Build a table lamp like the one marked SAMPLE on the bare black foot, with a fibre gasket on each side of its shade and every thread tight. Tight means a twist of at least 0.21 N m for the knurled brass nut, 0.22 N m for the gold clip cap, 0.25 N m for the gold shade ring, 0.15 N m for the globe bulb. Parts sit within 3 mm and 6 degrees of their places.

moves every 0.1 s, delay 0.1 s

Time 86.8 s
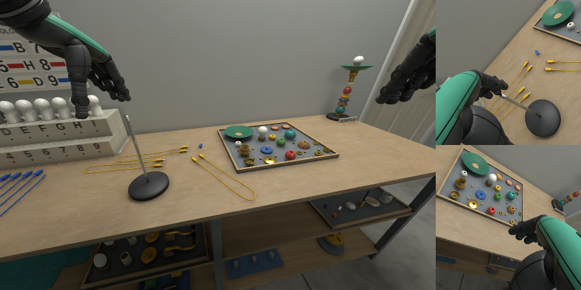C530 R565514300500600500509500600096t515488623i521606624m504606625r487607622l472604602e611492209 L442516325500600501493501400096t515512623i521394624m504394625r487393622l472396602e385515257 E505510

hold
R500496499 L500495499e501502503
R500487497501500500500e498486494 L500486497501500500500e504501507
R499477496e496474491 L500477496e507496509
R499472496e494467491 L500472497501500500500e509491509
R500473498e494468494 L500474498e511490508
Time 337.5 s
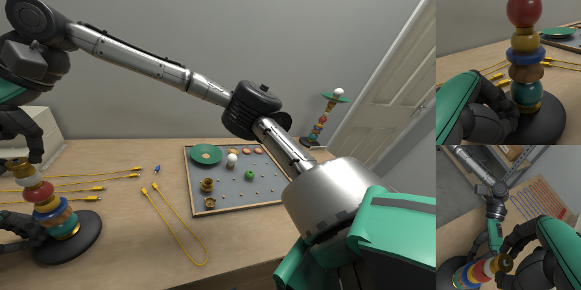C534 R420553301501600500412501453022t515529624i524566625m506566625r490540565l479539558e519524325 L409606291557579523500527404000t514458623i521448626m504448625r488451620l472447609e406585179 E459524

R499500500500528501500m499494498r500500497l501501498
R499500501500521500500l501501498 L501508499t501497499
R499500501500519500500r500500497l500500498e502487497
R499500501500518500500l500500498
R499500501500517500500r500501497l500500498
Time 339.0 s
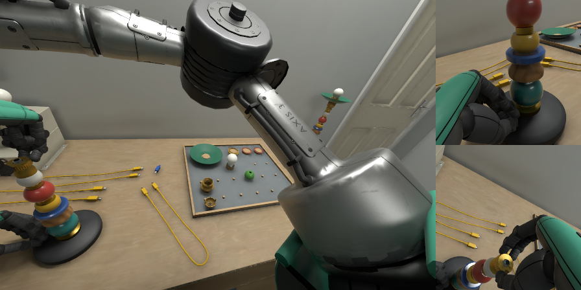C534 R420553301499600500526501597021t514528624i524564625m506564624r490542556l478542551e493504299 L410606292557579523500527404000t514458623i521449626m504448625r488451620l472447609e406585179 E459524

R500502500500530498500
R500502500500515499500 Lm500501500
R500501500t502512497i499495499 L501507499
Ri499494499m500495498
hold
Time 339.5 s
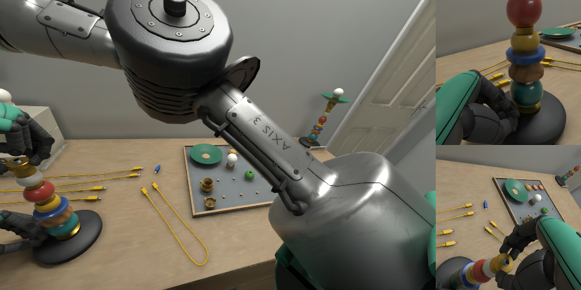C534 R420553301499600500561500579021t514529624i524565625m506565625r490543556l478542551e488504292 L410606292557579523500527404000t514458623i521449626m504448625r488451620l472447609e406585179 E459524

Rt501510498i499495499m500496499
R500501501499492499500t500504499i500498499m500499499
R500501501499482500500t500499500i500501500m500501500e510501516
R500501502500465500500m500502500
R499501502500450501500t499498500i500502500m500502500e534489531
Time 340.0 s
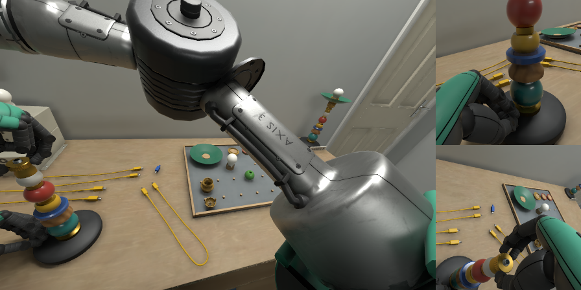C534 R420553301500600500545500589023t515527624i524566625m506565624r490543556l478542551e490504295 L410606292557579523500527404000t514458623i521449626m504448625r488451620l472447609e406585179 E459524

R500500501499442500500t499498500i500503500m500503500
R500500501499440500500
R500500501499439500500t500498500
R500500500499439501500i500501500m500502500r500498502l500499502
R499499500499440501500i500501500m500502501r500498504l501498503e541519529
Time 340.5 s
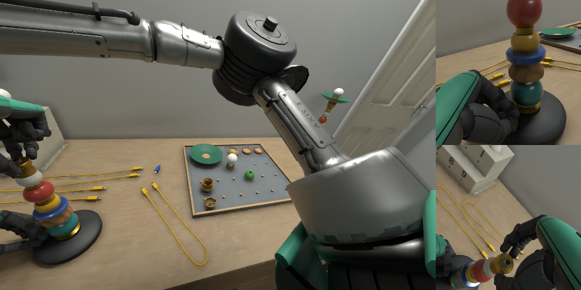C534 R420553301501600500443501582029t514524624i524569625m506569624r490543556l478542551e510503313 L410606292557579523500527404000t514458623i521449626m504448625r488451620l472447609e406585179 E459524

R499499501499440501500i500501500l501497504
R499499501499442501500i500501500r500499506l501498503
R499500501499445501500t501499500l501498503
R499499501499447501500r500500504l500500502
R498499501499447501500i500501500r500500502l500500502
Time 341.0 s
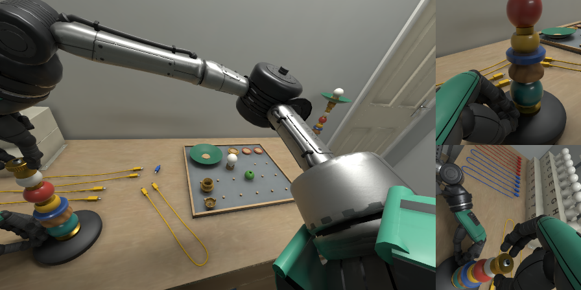C534 R420553301501600501402501482032t515523624i524570625m506571625r490540563l479538557e523520325 L410606292557579523500527404000t514458623i521449626m504448625r488451620l472447609e406585179 E459524

R498500501498446500500r500500502
R499500501498443500500r500500502l500500502
R499500501499446501500
R499500500499460501500
R499500500499476499500e478496486
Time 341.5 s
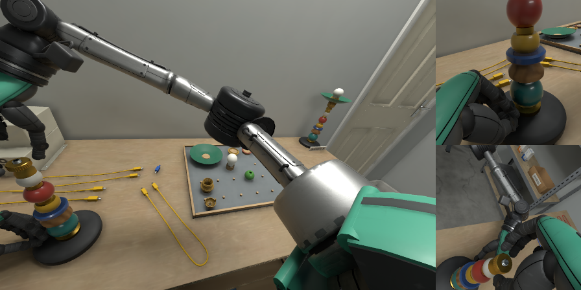C534 R420553301499600500455499411033t515523624i524571625m506570625r490540566l478539559e507529319 L410606292557579523500527404000t514458623i521449626m504448625r488451620l472447609e406585179 E459524

R499500500500489499500
hold
hold
R500501501
Rt500503500i500497500m501495500
Rt500504500i500496500
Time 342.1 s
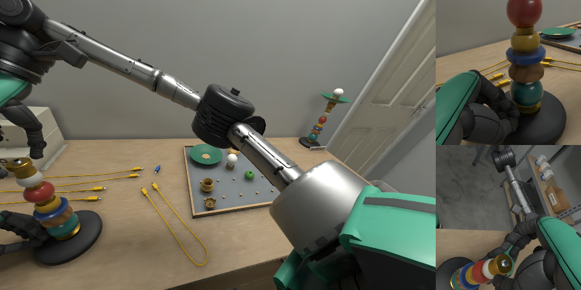C534 R420553301500600500464500407033t515523624i524571625m506570625r490540566l478539559e504528318 L410606292557579523500527404000t514458623i521449626m504448625r488451620l472447609e406585179 E459524

R499500501500504499500m500495500
R499500501500512499500t500503500i500496500
R499500501500524500500t500503500
R500501501501541500500i500499500m500498499e535496518
R500501500501553500500t501508498i499498499m500495498r500500497l501501498
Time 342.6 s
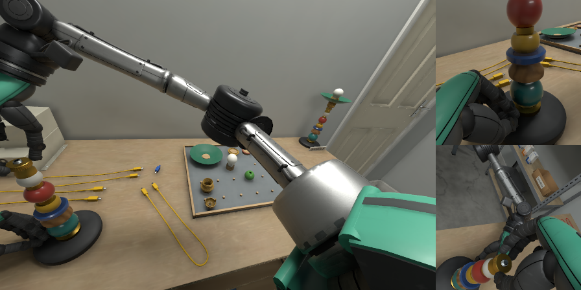C534 R420553301501600500441501419024t515527624i524566625m506565626r490540566l478539559e508528320 L410606292557579523500527404000t514458623i521449626m504448625r488451620l472447609e406585179 E459524

R500501500500556500500t502512496i499495498m500493497e538482512
R500501500500554501500t502512497r500500497l501501497
R500501500500553501500t502512497i499494499m500493498r500500497
R499501500501553500500r500500497l500500498e504469493
R499501500501555500500t502512497r500500497l500500498
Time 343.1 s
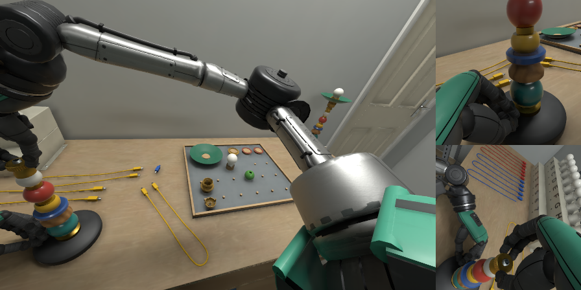C534 R420553301501600499401501515021t514529624i523565625m506564625r490540561l479540556e524515324 L410606292557579523500527404000t514458623i521449626m504448625r488451620l472447609e406585179 E459524

R499501500501558500500r500500497l500500498
R499501500501560500500e466474475
R499501500502561499500t503512497r500501497l500501498
R499500501500490500500
hold
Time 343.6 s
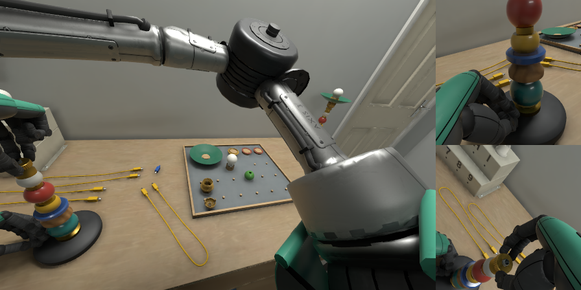C533 R420553301500600499447501585021t514529624i523565625m506564625r490541558l479540553e512505315 L410607292557579523500527404000t514458623i521449626m504448625r488451620l472447609e406585179 E459524

R502501503r499501499l500501499
hold
hold
R498501500501492500500t500510498i500496499m500496499r500501499e505500502
R498501500501482500500t500503500i500499500m500498500r501500500
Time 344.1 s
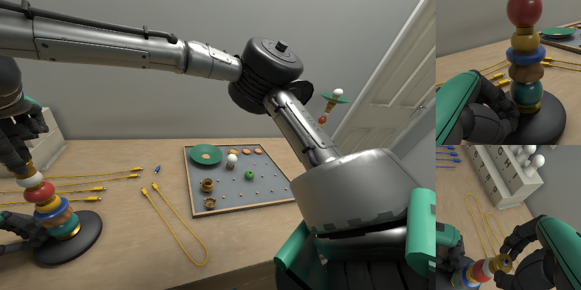C533 R420553301500600499421500561021t516528624i523565625m506563625r490542556l478542552e518508320 L409607292557579523500527404000t514458623i521449626m504448624r488452620l472447609e406585179 E459524

R498501499500466499500t501500500i500501500m500501500
R498501499499452499500t501499500i500502500r500499500
R499500500499447500500t501498500i500502500m500502500e511526512 Lt501496500i499504499
R500500501499447501500t500498499i500503500m500502499
R499499501499447501500t500497499i500503500m500503499
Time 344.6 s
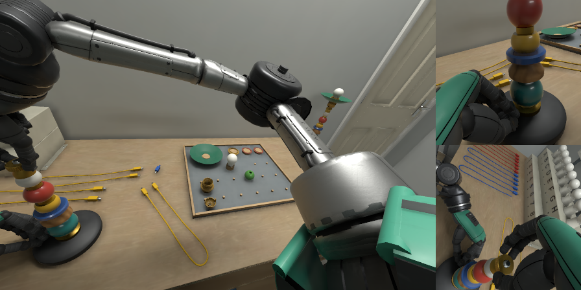C534 R420553301501600500400501494026t517525624i523567625m506566626r490541556l478542551e523516324 L410606292557579523500527404000t514458624i521448626m504448624r488452620l472447609e406585179 E459524

R499499502499446500500t500498500
R499500502499445500500t499499500m500504500r500500503l500499501e467516490 Li500503498
R499500501499446500500t499500501i500501500r500499504l501498505 Lt501496498i500502499
R499500500499458500500l500499504
R500500500499472500500t499500500r500499506l500499502 Li500503499
